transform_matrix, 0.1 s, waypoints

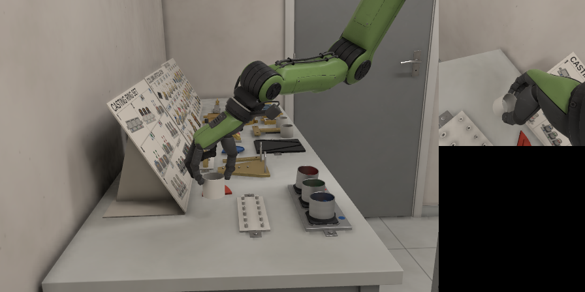R 491 -392 105, -6 -14 -99, 89 -46 1, 42, tips 15 17 124, 24 75 125, 6 74 125, -10 40 61. Base. Camera 985 229 406, -61 -74 -28, -76 65 -4
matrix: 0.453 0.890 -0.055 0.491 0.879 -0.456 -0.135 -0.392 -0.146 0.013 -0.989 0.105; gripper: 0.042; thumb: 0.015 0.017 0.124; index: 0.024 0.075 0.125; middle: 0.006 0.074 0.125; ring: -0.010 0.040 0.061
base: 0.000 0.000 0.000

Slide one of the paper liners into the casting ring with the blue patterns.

matrix: 0.300 0.953 -0.036 0.448 0.936 -0.302 -0.182 -0.344 -0.184 0.021 -0.983 0.136; gripper: 0.028; thumb: 0.016 0.024 0.123; index: 0.023 0.071 0.125; middle: 0.006 0.071 0.124; ring: -0.010 0.041 0.058
base: 0.000 0.000 -0.001
